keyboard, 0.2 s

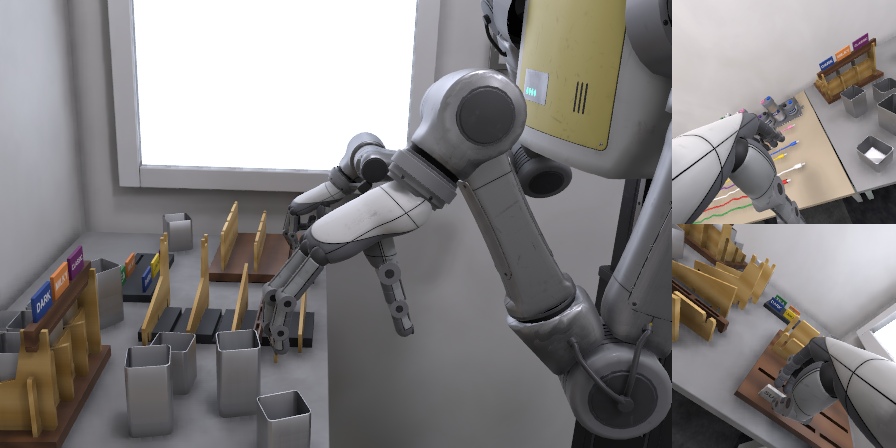R -41 501 1347, -3 100 1, -100 -3 -2, 12, tips 16 36 134, 25 65 135, 7 65 135, -11 44 69. L 16 299 598, 0 100 0, 97 0 23, 104, tips 9 10 133, 25 -112 135, 6 -113 135, -11 -113 131. Base. Camera 560, 1 31 95, 100 -4 0

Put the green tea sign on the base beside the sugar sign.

R> a7 r33 s2 z2 ring 0 -1 1
